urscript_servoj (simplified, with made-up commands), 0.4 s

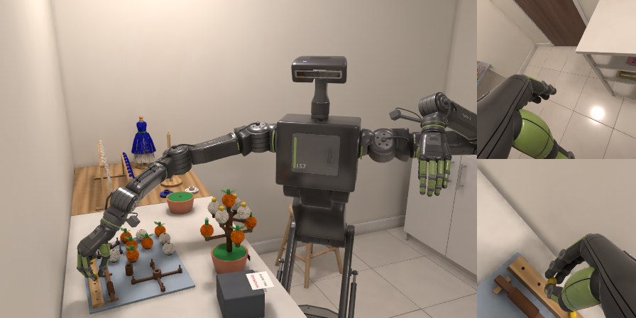R joints 75 52 -80 51 59 -50 43, 639 -530 74, 5 0 -100, 84 -55 4, 5, tips 15 36 124, 24 55 125, 6 56 125, -10 42 56, -22 42 51. L joints 37 96 5 135 97 -89 46, 318 325 329, 0 0 -100, -100 0 0, 96, tips 15 12 123, 21 -106 124, 4 -106 125, -13 -107 122, -28 -104 102. Torso joints 397. Base. Camera 1459 177 721, -91 -31 -29, -32 95 -1
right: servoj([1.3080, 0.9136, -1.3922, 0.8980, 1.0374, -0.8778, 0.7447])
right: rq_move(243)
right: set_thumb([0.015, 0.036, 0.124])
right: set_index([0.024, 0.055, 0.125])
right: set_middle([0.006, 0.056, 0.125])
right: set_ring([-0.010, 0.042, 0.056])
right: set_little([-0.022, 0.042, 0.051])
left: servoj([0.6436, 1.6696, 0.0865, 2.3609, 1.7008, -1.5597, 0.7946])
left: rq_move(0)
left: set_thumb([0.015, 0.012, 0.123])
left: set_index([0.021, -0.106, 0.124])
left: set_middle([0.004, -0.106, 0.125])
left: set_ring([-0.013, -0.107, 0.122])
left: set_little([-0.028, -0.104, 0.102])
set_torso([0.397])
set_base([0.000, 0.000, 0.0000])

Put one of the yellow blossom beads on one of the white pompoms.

right: servoj([1.2354, 1.2210, -1.3797, 1.4378, 0.9580, -0.9259, 0.9226])
right: rq_move(255)
right: set_thumb([0.016, 0.046, 0.121])
right: set_index([0.022, 0.049, 0.123])
right: set_middle([0.005, 0.051, 0.123])
right: set_ring([-0.011, 0.042, 0.056])
